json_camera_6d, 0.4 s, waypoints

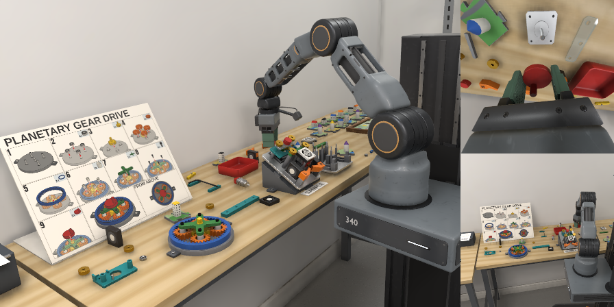R 139 -42 1519, 7 95 30, -30 30 -90, 47. Base. Camera 482, -7 -95 -29
{"arm": {"position": [0.139, -0.042, 1.519], "rotation": [0.951, 0.023, -0.309, -0.301, 0.304, -0.904], "gripper": 0.047}, "base": [0.000, 0.000, 0.000]}

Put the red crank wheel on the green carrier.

{"arm": {"position": [0.097, -0.046, 1.443], "rotation": [0.864, 0.088, -0.496, -0.498, 0.293, -0.816], "gripper": 0.036}, "base": [0.000, 0.000, 0.000]}
